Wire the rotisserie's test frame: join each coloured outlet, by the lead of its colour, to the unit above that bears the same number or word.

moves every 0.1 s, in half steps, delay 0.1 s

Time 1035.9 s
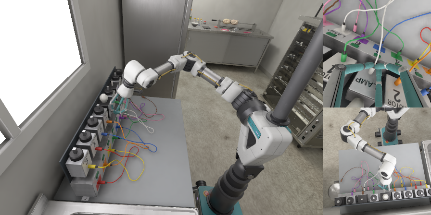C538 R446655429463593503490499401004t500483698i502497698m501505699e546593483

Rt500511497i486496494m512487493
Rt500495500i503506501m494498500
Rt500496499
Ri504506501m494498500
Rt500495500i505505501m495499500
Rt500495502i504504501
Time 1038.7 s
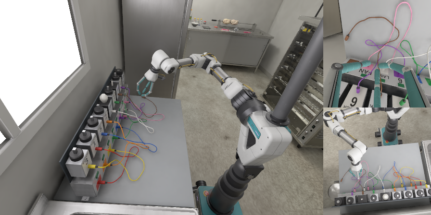C538 R477658487464593511466498406019t500473699i509506700m491506700e584603517

R526534622502516500500
R519544617502514500500
R512558607502514500500
R502576592502514500500e519522510
R492586575500514502500e504516504
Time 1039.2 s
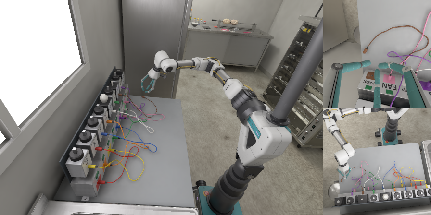C538 R481668513466593515456499410019t500473699i509506700m491506700e595611522

R488578556500512502500
R490560537502508502500
R496532521
hold
R502500500500502500500
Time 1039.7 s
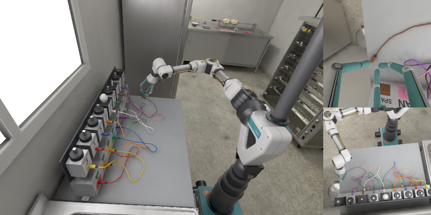C538 R479682524467593518450499414019t500473699i509506700m491506700e595613522

hold
hold
R502522500500498500500
R502546502
R502558502
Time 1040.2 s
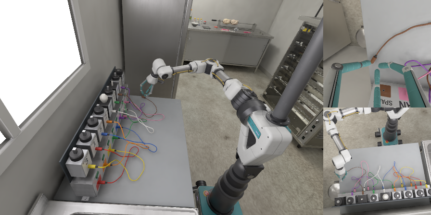C538 R479685524467593518450499414019t500473699i509506700m491506700e595614522

R502552500
R502538498
R502526498
R502514498
Ri502500500
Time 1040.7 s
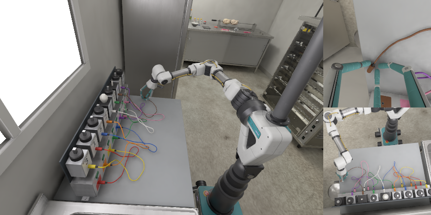C538 R479694525467593518450499414018t500473699i508505699m491506700e595616522

Ri504501501
Ri507502503
Ri508502503
Rt500502500i501500501m503498499
R504502500t500505500i498499501m505497499
Rm505497500
Rt500505500i499498501m504498500
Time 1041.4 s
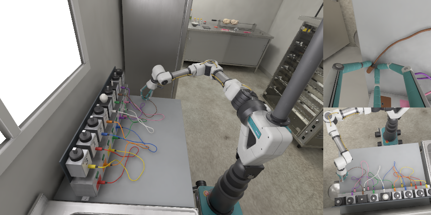C538 R479695524467593518450499414012t500477699i505504698m494504699e595616522

R504502500t500505500i498498501m504498500
Rt500505500i498498501
Rt500505500
R504502500t500502499i499498499m505498497
Rt500505498i494496497m511495495
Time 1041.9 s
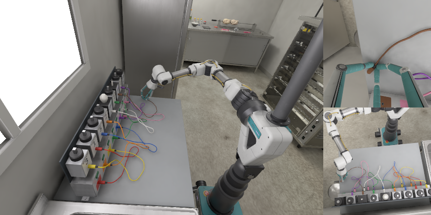C538 R479695525467592518450499413006t500483700i503503699m494503701e595616522

Rt500509497i489493495m516492493
R504498500t500510497i487493494m517491493
R508488499
R510476499500498500500
R509460493500490500500t500506498i489494495m514494494
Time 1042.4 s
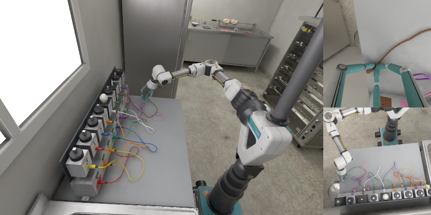C538 R480694525467593518450499413002t500485698i503501699m496501699e595616522

R505452489500482500500t500504499i491496497m512495496
R496454484500474500500
R486464481500466500500
R480472480500462500500t500506498i490495496m512495495
R475478479500460502500
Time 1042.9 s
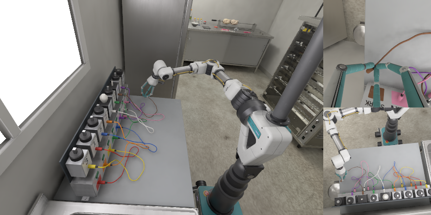C538 R479686522464593512466499406003t500485699i504501699m496501700e597615522

R473482479500458504500e481490496
R471488479500460504500e479488494
R464496482500466504500
R460506484500472504500
R461510490500482502500
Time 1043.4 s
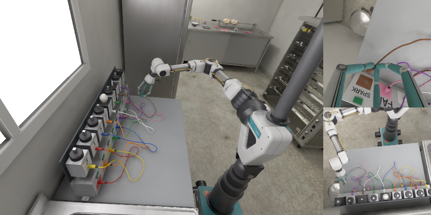C538 R471684517461592501494498400003t500485698i504501699m496501700e593613521

R469512493
R481506496
hold
R500498500500500502500
hold
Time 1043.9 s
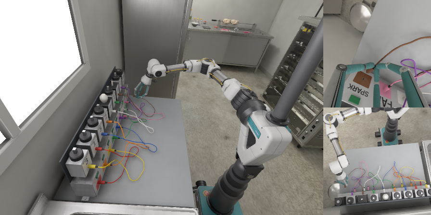C538 R466686516460592498500498400003t500485698i504501699m496501700e588613519

hold
R494496499500492500500
R486496502502482502500
R478496502502476502500
R478498502500476502500
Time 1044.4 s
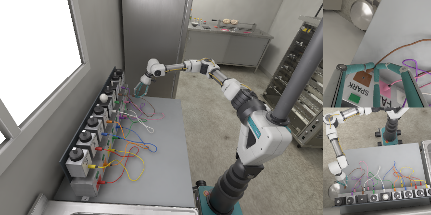C538 R464686517460591496507499400003t500485698i504501699m496501700e587613519

R474496501500482502500
R474496499
R476496499
R480498498
R484496500
